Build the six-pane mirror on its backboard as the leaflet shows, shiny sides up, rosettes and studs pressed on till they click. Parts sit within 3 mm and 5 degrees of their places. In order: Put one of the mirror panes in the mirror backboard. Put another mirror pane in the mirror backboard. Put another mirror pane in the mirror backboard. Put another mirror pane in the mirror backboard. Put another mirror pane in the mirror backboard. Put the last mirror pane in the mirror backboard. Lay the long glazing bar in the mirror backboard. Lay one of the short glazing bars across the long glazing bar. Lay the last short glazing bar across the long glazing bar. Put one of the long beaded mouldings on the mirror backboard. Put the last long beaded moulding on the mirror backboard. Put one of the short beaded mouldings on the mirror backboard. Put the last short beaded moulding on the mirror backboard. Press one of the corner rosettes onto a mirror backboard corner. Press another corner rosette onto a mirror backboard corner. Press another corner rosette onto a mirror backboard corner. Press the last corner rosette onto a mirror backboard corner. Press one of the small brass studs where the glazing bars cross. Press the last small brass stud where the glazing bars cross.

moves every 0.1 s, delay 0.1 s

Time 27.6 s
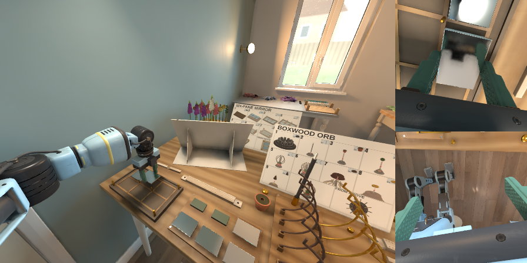C526 R582537246500600501595501470110e612495175 L441618371500600501552500585055e399558306 E517526

hold
L500508500
L499516499
L499517499
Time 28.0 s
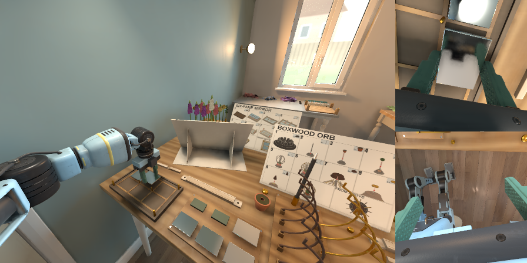C526 R582537246500600501595501470110e612495175 L441621371500600500552500585055e399560306 E517526

L500513500500500499500
L501510500
L500508500
hold
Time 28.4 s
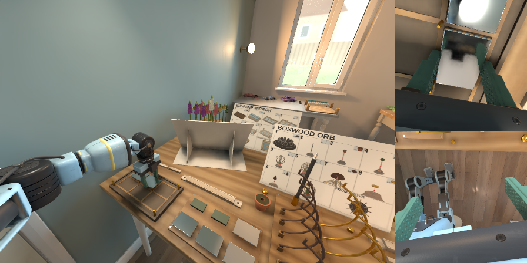C526 R582537246500600501595501470110e612495175 L441626371501600500552499585055e399562306 E517526

hold
hold
hold
L500501500500500500510
L500501500500500500509
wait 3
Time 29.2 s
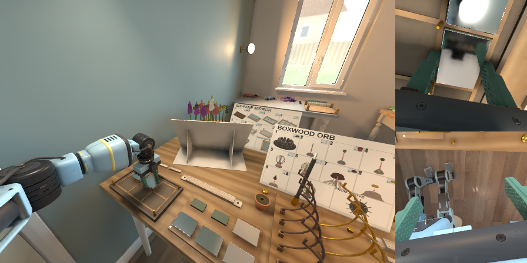C526 R582537246500600501595501470110e612495175 L441626371501600501552499585064e399562306 E517526

hold
L500499500
L501489500
L504479498
L514479492
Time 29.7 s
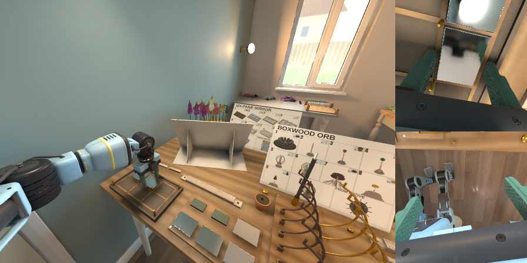C526 R582537246500600501595501470110e612495175 L442622371501600501552499585064e399560306 E517526

L526485485
L537490479
L544493476499500500503
L547495475
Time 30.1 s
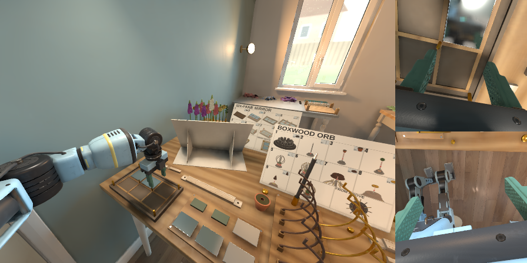C526 R582537246500600501595501470110e612495175 L455617363501600501552499585064e400559307 E517526

L547495474500500500500e520497508
L546495474e520495507
L547495474
L546495474
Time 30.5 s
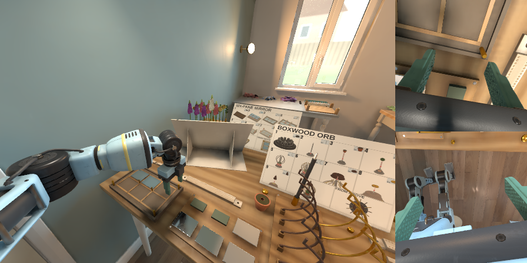C526 R582537246500600501595501470110e612495175 L475614352500600501552499585067e408558310 E517526

L546495474
L547495474
L547496475
L547500475
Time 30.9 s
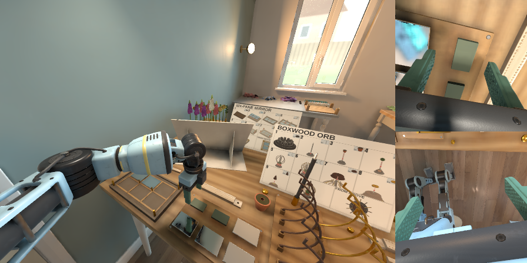C526 R582537246500600501595501470110e612495175 L499612339501600500552499585067e426558313 E517526

L546505476
L546509476
L545510476500501500500
L545501475500502500500
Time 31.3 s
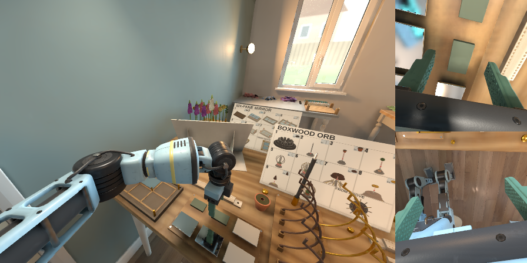C526 R582537246500600501595501470110e612494175 L519615328500600500553500585067e443561312 E517526

L543490475500502500500
L539489477500502500500
L531495480500502500500
L517506489
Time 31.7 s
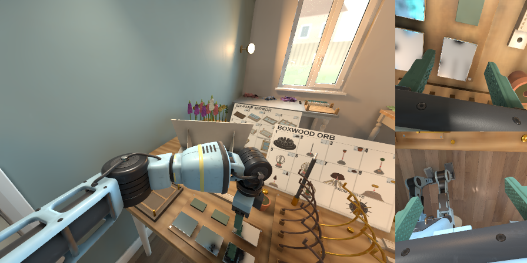C526 R582537246500600501595501470110e612495175 L535612319500600500555500584067e456559310 E517526

L506514497
L501512500
hold
hold
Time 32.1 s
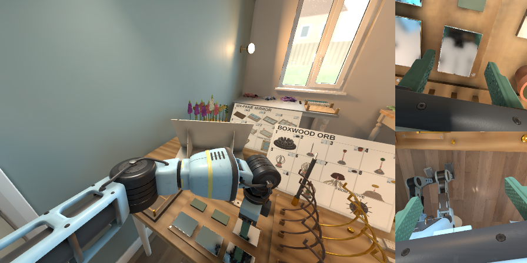C526 R582537246500600501595501470110e612495175 L538616317500600500555500583067e461561308 E517526

hold
hold
L500511497
L501521495
L501521496
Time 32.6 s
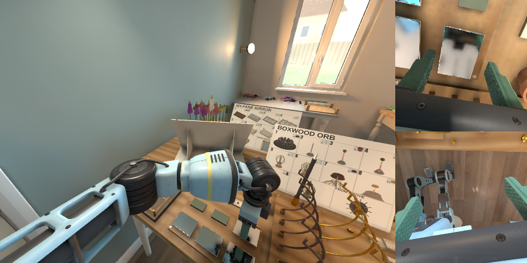C526 R582537246500600501595501470110e612495175 L538621316500600500555500583067e461564307 E517526

L500515499
L500509500
hold
hold
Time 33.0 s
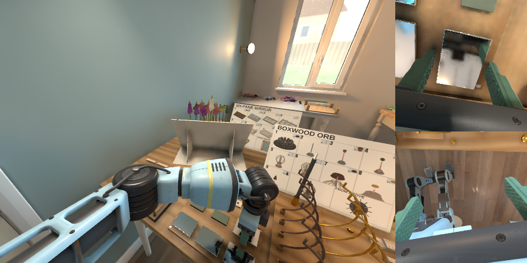C526 R582537246500600501595501470110e612495175 L538625315500600500555500583067e461566307 E517526

hold
L499500500500500500460
L499500500500500500460
L500500500500500500460
L500500500500500500490
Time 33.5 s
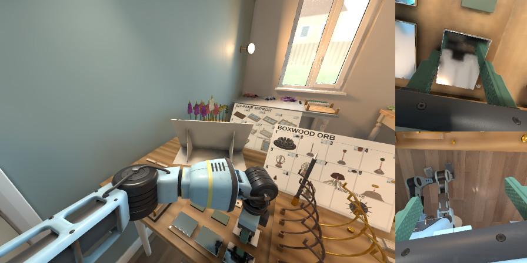C526 R582537246500600501595501470110e612495175 L538625315500600500555500583055e461566307 E517526

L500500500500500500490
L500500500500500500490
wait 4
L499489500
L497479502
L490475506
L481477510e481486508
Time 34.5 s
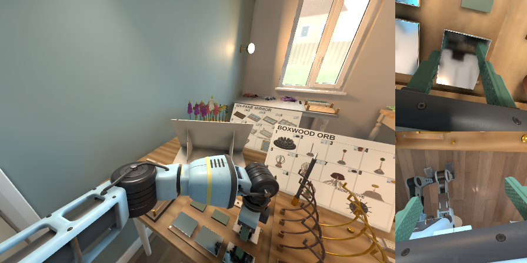C526 R582537246500600501595501470110e612495175 L537619316500600500555500583055e459563308 E517526

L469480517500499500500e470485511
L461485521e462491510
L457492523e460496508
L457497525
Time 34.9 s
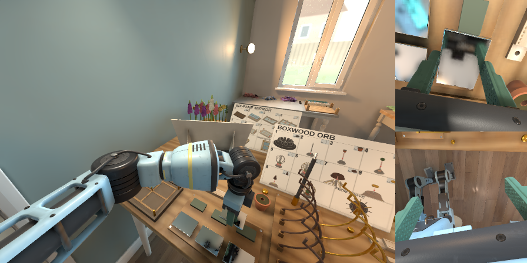C526 R582537246499600501595501470110e612495175 L525612323500600500555499584055e448559312 E517526

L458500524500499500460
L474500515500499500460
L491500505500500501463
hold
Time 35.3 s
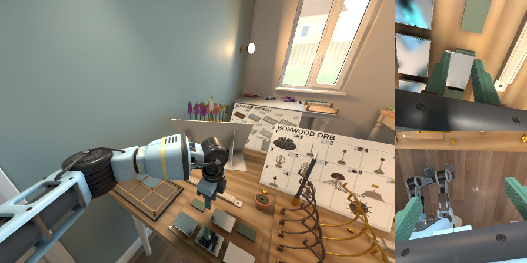C526 R582537246500600501595501470110e613495175 L508611332501600500554499584015e433558313 E517526

L501500500500500500500
L504500498500500500539
L514499493
L524499488500500500540
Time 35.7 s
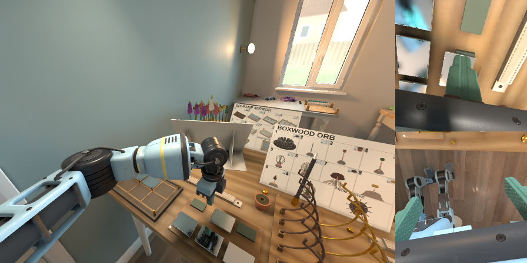C526 R582537246500600501595501470110e613495175 L510611331500600500554500584012e436558313 E517526

L528502486500501500540
L523508488500501500535
L512514493
L503515498
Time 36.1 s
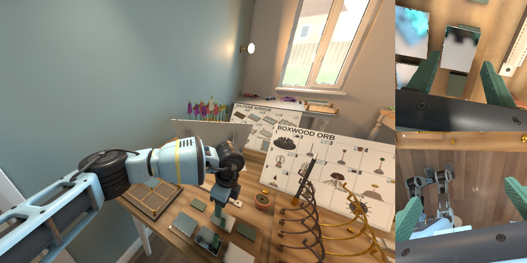C526 R582537246500600501595501470110e612495175 L520613326500600500555500583068e444560312 E517526

L500509500
hold
hold
L499510499
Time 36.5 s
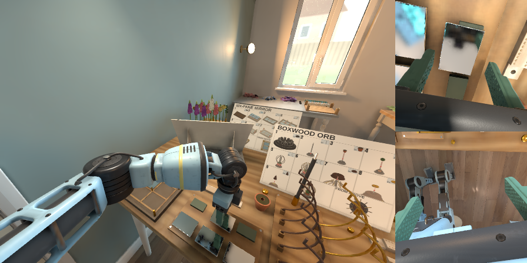C526 R582537246500600501595501470110e612495175 L520616326500600500555500583068e444561312 E517526

L498520499
L498521499
L500515500500499500500
L500508500
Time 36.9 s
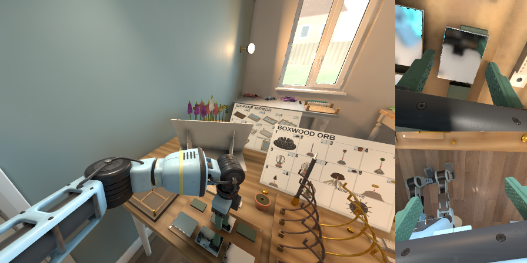C526 R582537246500600501595501470110e612495175 L520623325500600500555500583068e444564312 E517526

hold
hold
L500500500500500500460
L500500500500500500460
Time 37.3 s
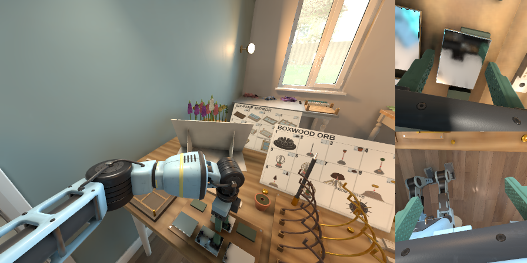C526 R582537246500600501595501470110e612495175 L520625325500600500554500584068e444565311 E517526

L500500500500500500460
L500500500500500500490
L500500500500500500490
L500500500500500500490
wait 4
L499489500
L497478501
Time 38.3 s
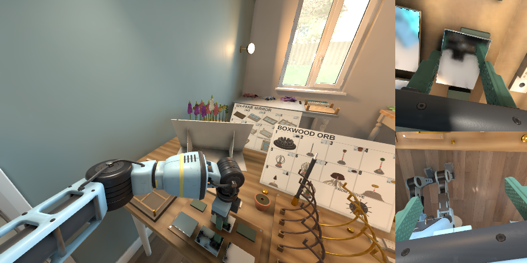C526 R582537246500600501595501470110e612495175 L520625325500600500554500584055e444565312 E517526

L490474507
L482475512
L470480518
L461486523
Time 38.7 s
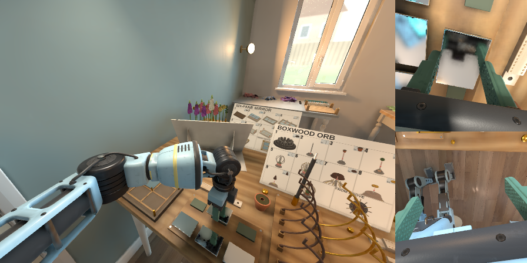C526 R582537246500600501595501470110e612495175 L515615328500600500554500584055e440561313 E517526

L457493524
L456498525
L456500525500499500500
L455500525e468495496
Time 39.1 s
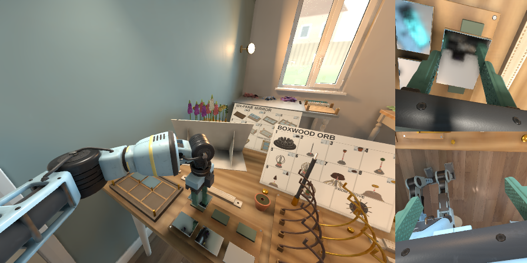C526 R582537246500600501595501470110e612495175 L497611339500600500554500584055e424558313 E517526

L455500525
L455500524
L455500525500499500500
L457500524
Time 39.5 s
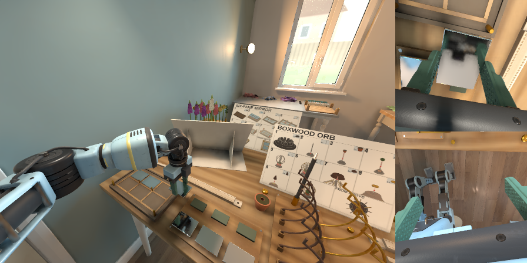C526 R582537246500600501595501470110e612495175 L474611351500600500553500584055e407557310 E517526

L464504520
L472508516
L484513509501499501500
L495516503
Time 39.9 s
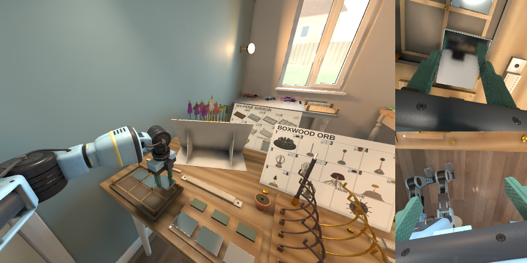C526 R582537246500600501595501470110e612495175 L461613359501600500553500585055e403558308 E517526

L500511500
hold
hold
hold
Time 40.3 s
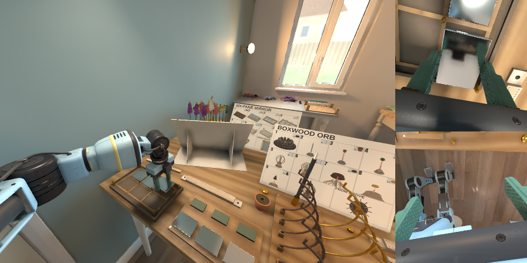C526 R582537246500600501595501470110e612495175 L460617360500600501552499585055e402559308 E517526

L500508500
L500516500499500499500
L500517499
L500513500
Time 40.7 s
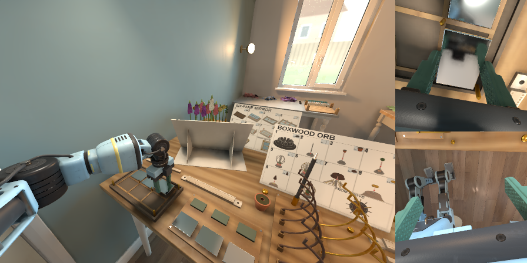C526 R582537246500600501595501470110e612495175 L460622360501600500552500585055e402561307 E517526

L500511500
L500508500
hold
hold
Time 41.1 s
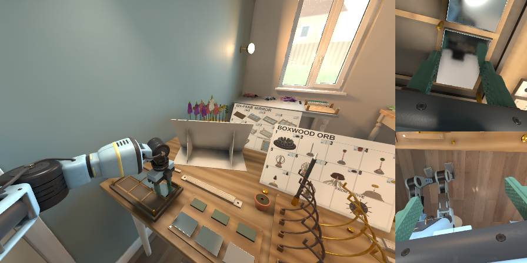C526 R582537246500600501595501470110e612495175 L460626360501600500552500585055e403563307 E517526

L500501500500501500500
hold
hold
L500501500500500500510
L500501500500500500509
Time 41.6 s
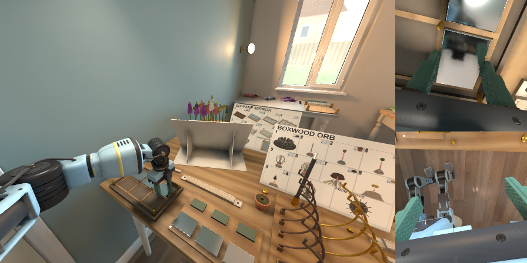C526 R582537246500600501595501470110e612495175 L460626360500600500553500585055e403563307 E517526

hold
L500500500
L500494500
L500484499
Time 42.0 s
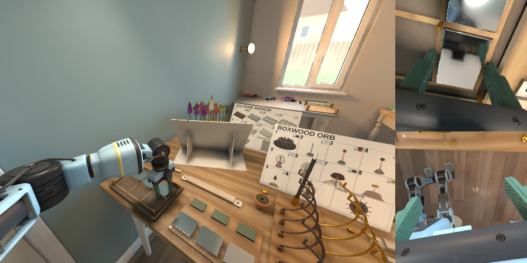C526 R582537246500600501595501470110e612495175 L460626359500600500553500585064e403563307 E517526

L503475496500500500503
L507472489e497485501
L514475478500501500500
L522481468
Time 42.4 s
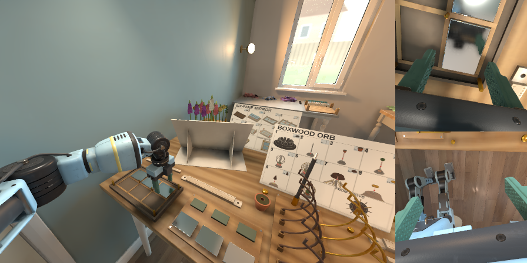C526 R582537246500600501595501470110e612495175 L461617357500600500553500585067e402559307 E517526

L528487462
L530494459
L531498459499501500503
L531499458
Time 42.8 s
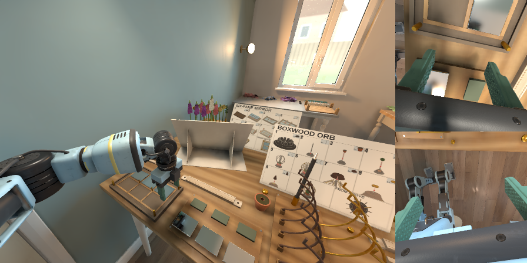C526 R582537246500600501595501470110e612495175 L474610339500600501554499584067e404558308 E517526

L528501463
L524504469
L516510479500500500503
L507516491e504504501
